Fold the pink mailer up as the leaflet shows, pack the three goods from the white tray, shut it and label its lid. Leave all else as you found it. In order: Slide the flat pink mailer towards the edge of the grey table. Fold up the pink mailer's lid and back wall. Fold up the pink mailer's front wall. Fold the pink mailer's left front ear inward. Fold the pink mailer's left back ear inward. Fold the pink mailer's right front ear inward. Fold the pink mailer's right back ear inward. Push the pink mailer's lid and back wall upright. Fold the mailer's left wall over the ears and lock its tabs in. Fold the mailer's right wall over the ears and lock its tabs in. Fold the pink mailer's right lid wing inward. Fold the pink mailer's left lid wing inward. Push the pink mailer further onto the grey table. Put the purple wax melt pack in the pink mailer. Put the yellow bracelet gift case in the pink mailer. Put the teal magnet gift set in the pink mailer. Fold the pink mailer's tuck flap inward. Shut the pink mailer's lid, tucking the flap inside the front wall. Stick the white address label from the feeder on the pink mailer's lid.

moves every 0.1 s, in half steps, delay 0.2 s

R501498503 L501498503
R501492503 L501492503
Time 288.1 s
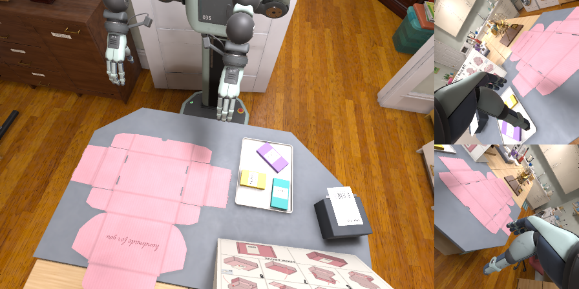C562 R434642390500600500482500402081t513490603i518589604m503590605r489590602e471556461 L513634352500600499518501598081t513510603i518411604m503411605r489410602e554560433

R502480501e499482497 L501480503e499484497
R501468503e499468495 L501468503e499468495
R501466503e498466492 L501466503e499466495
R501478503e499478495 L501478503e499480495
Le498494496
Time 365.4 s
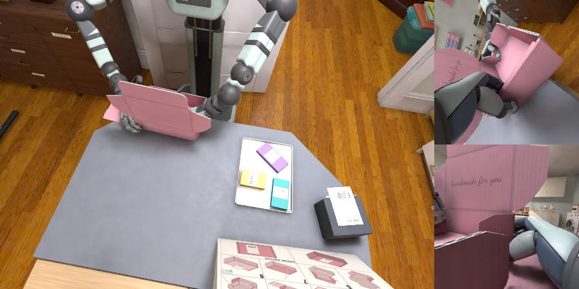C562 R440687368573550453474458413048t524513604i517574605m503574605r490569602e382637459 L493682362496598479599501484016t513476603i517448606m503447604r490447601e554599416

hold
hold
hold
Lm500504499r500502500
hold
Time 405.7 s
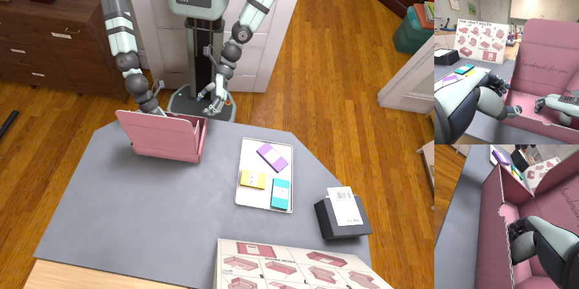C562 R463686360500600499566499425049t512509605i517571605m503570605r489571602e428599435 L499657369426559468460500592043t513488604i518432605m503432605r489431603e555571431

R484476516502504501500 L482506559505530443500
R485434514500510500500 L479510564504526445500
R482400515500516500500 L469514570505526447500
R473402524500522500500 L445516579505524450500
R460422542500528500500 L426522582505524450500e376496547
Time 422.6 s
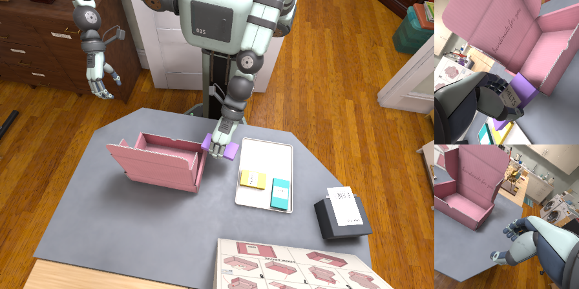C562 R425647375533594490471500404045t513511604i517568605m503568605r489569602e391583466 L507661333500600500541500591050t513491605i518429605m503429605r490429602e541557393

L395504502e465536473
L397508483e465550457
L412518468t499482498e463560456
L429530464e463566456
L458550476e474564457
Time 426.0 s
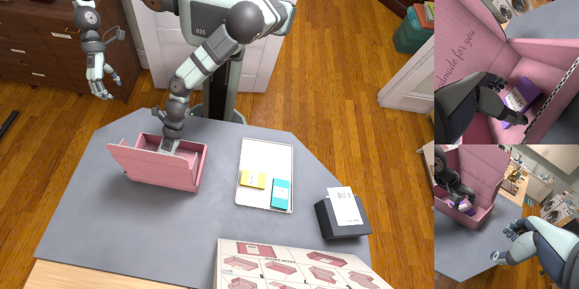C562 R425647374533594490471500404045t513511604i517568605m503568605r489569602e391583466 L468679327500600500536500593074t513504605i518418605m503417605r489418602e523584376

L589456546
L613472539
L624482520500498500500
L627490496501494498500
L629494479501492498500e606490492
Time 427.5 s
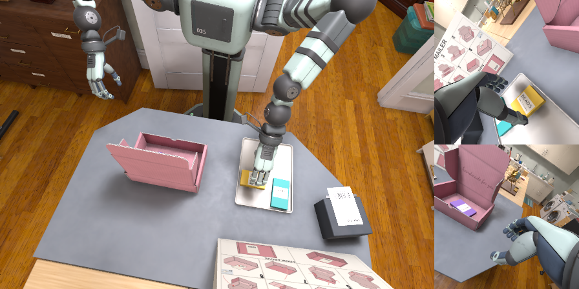C562 R425647374533594490471500404045t513511604i517568605m503568605r489569602e391583466 L541670314500600500518500598074t513504605i518418605m503417605r489418602e580573377

hold
hold
L500502500
hold
hold
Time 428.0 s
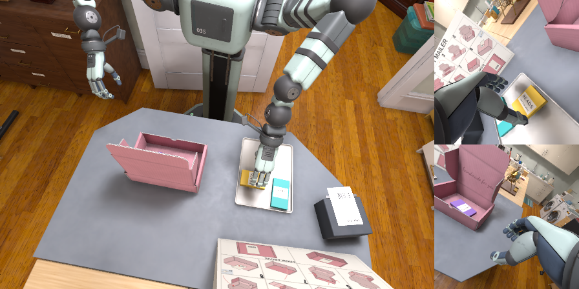C562 R425647375533594490471500404045t513511604i517568605m503568605r489569602e391583466 L541669314500600500518500598074t513504605i518418605m503417605r489418602e580573377

L501498503
hold
hold
L497528501
L496556502
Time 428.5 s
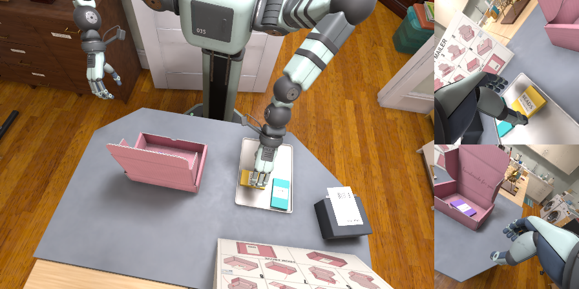C562 R425647375533594490471500404045t513511604i517568605m503568605r489569602e391583466 L541670314500600500518500598074t513504605i518418605m503417605r489418602e580573377

L497560501
L499554502
L501544503
L502536504
L502520501
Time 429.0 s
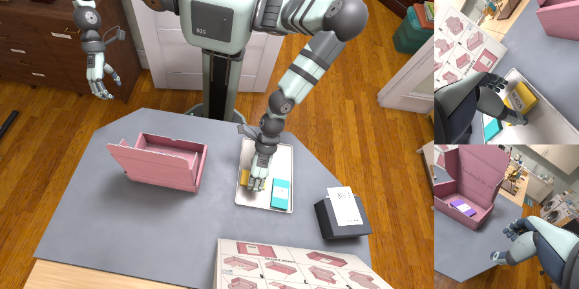C562 R425647374533594490471500404045t513511604i517568605m503568605r489569602e391583466 L540682314500600500518500598074t513504605i518418605m503417605r489418602e577580371

hold
hold
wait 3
L502498504
hold
hold
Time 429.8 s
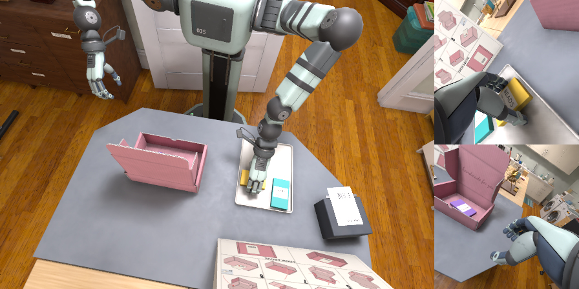C562 R425647375533594490471500404045t513511604i517568605m503568605r489569602e391583466 L540687314500600500518500598074t513504605i518418605m503417605r489418602e576583368

hold
Lt500497500i500504500m500504500r500504500
Lt500496500i500506500m500505500r500505500
Li500506500m500505500r500505500
Lt500497500i500506500m500505500r500505500
Lt500496500i500506500m500505500r500505500
Li500506500m500505500r500505500
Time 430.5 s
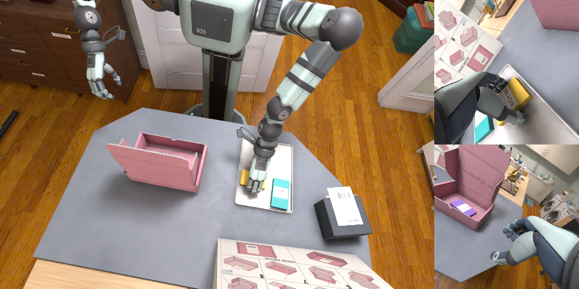C562 R425647375533594490471500404045t513511604i517568605m503568605r489569602e391583466 L540687314500600500518500598066t513500605i518423605m503422605r490422602e576583369

Lt500497500i500506500m500505500r500505500
Lt500497500i500505500m500505500r500505500
Lt500497500i500505500m500505500r500505500
Lt500501500i500500501m500505500r500505500
Li500499500m500505500r500501500
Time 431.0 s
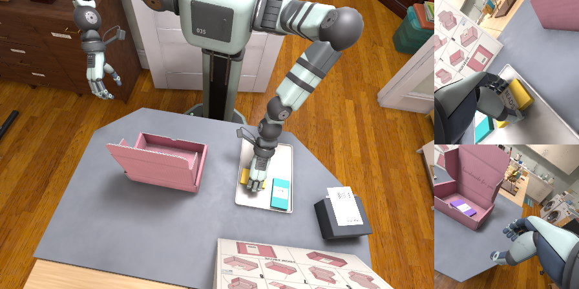C562 R425647375533594490471500404045t513511604i517568605m503568605r489569602e391583466 L540687314500600500518500598054t513497605i518431605m503429605r490429602e576583369

Lt500499500i500501500m500499500
Lt500490500i500505499m500500499r500501500
Lt500483499i500509499m500502499r500502500
Lt500481499i500510499m500505499
Lr500503500
Lt500482499i499511499m500507500
hold
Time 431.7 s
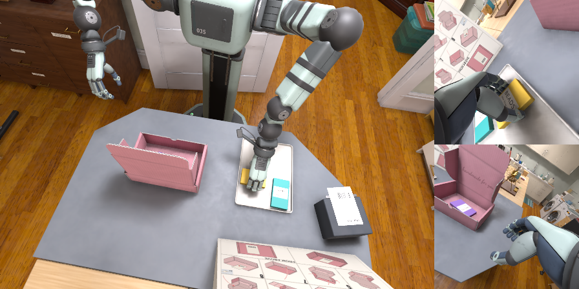C562 R425647375533594490471500404045t513511604i517568605m503568605r489569602e391583466 L540687314500600500518500598050t513495605i518433605m503432605r489432602e576583369

Lm500506499
Lr500503500
hold
L503470502
L503418502
L501392503
L501402505e512450544
L500428509501502498500e512468532
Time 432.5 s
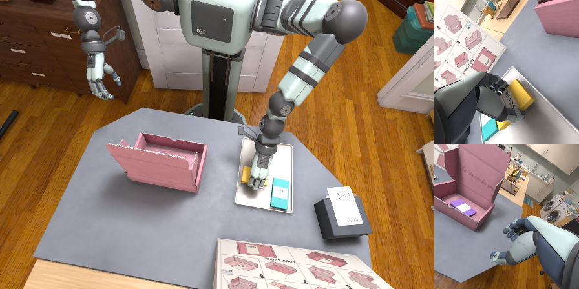C562 R425647374533594490471500404045t513511604i517568605m503568605r489569602e391583466 L540679314500600500518500598050t513495605i517433605m503433605r489433602e578578372

L497456514501506498500e508480523
L478478538500512500500
L447490576500520500500
L420494583500520500500
L400498558500512500500
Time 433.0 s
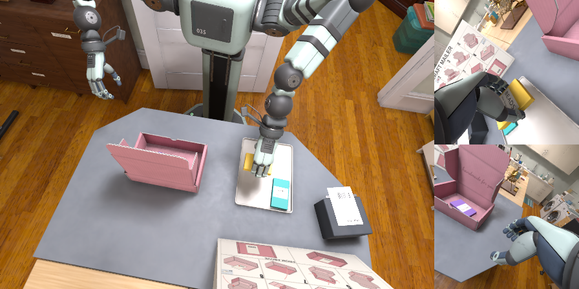C562 R425647374533594490471500404045t513511604i517568605m503568605r489569602e391583466 L538662318500600500523500597050t513495605i517433605m503433605r489433602e581568382

L386500534500506500500
L378502525501504498500
L377502526500504500500t499481498r501503499
L383500528500504500500
L392500519e414518497
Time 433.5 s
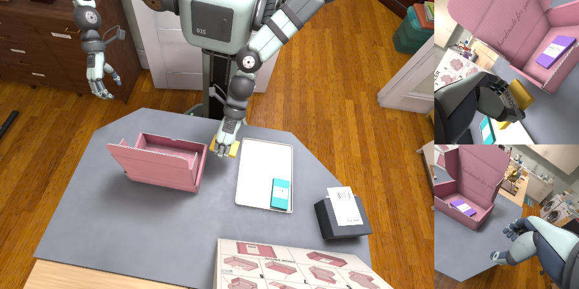C562 R425647375533594490471500404045t513511604i517568605m503568605r489569602e391583466 L509661332501600500534500594050t513495605i517433605m503433605r489433602e560563381

L400502502499502502500e421530494
L407510481
L410518460
L430530458
L460546473
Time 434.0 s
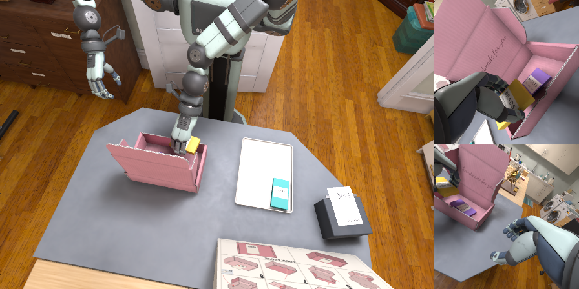C562 R425647375533594490471500404045t513511604i517568605m503568605r489569602e392583466 L481662334500600500536500593050t513495604i517434605m503433605r490433602e535569381

L484560488
L498570496
L501562498
L502542501
L502520501
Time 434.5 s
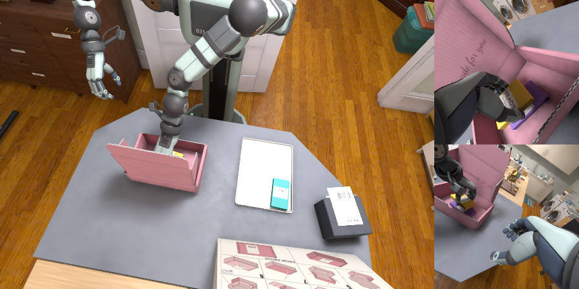C562 R425647375533594490471500404045t513511604i517568605m503568605r489569602e392583466 L468677326500600500536500593050t513495604i517434605m503433605r490433602e523583376

L503506502
L503500502
L503500502502500501500
hold
hold
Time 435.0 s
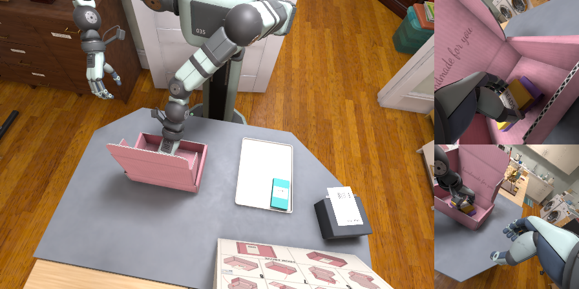C562 R425647375533594490471500404045t513511604i517568605m503568605r489569602e392583466 L467683326500600499536501593050t513496604i517434605m503433605r490433602e522587375

Lt499490500i500505500m500503500r500501500
Lt500499500i500500501m500500501r500500501
Lt500501500i500499500m500499500r500499500
hold
Lt500501500i500499499m500499499r500499499
Lm500499500r500498500
Lt500505500i500495500m500494500r500495500
Lt500507500i500489500m500490500r500489500
Lt500505500m500490500
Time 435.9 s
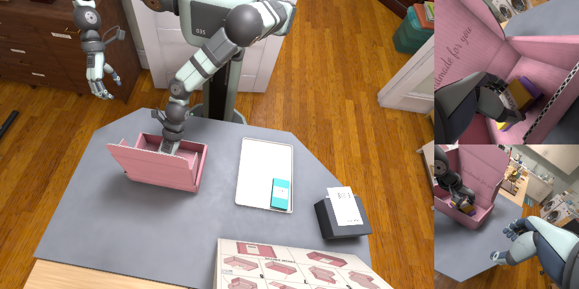C562 R425647375533594490471500404045t513511604i517568605m503568605r489569602e392583466 L467683326500600500536500593054t513498604i517431605m503431605r490431602e522587375

Lt500501500
Lt500498500m501498500
Lt500497500
hold
L502496501
L503470502
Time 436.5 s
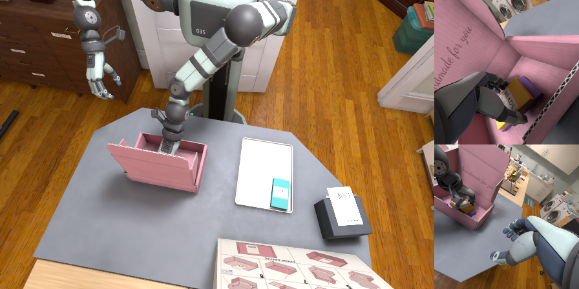C562 R425647375533594490471500404045t513511604i517568605m503568605r489569602e392583466 L468683326500600500536500593069t513502604i517420605m503421605r490420602e522588375

L502430504
L515416513
L538428531
L572450543
L607466550
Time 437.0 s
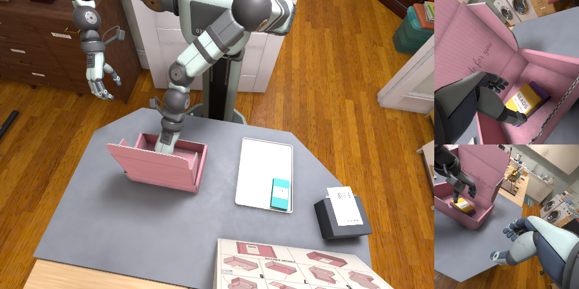C562 R425647375533594490471500404045t513511604i517568605m503568605r489569602e392583466 L469669328500600500536500593068t513501604i517420605m504421605r490420602e526579378

L628478534500512500500
L630488505500534500500e641478486
L630494482501550498500e665504481
L633496472503556499500
L631496471502560501500
